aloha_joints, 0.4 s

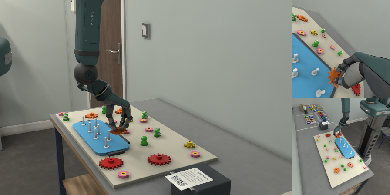R joints -10 59 126 -43 0, 480 92 98, 1 0 -100, 98 18 1, 11, tips 15 32 124, 24 59 125, 7 58 125. Torso joints 857. Base. Camera 212 -945 503, 32 91 -27, 94 -34 0
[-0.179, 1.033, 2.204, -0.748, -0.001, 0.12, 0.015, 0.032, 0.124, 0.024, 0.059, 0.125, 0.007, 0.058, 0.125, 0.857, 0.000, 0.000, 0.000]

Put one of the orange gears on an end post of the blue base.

[-0.196, 1.043, 2.318, -0.865, 0.002, 0.00, 0.016, 0.043, 0.121, 0.023, 0.054, 0.124, 0.006, 0.054, 0.123, 0.857, 0.000, 0.000, 0.000]
